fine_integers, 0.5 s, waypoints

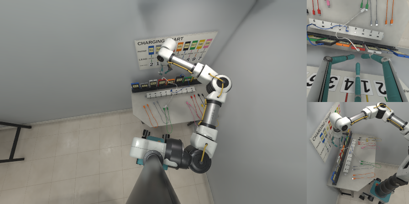R 633 43 259, 7 5 -100, 0 100 5, 26, tips 0 -19 199, 17 10 200, -17 10 200. Base. Camera 39 7 1081, 35 7 -93, 20 -98 0
63279,4323,25880,-19,30714,754,2573,0,-1913,19937,1672,963,19986,-1674,976,19981,0,0,0

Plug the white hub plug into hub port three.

58008,1913,25434,-19,30711,741,2330,0,-1813,19937,1572,863,19986,-1574,876,19981,1,6,0
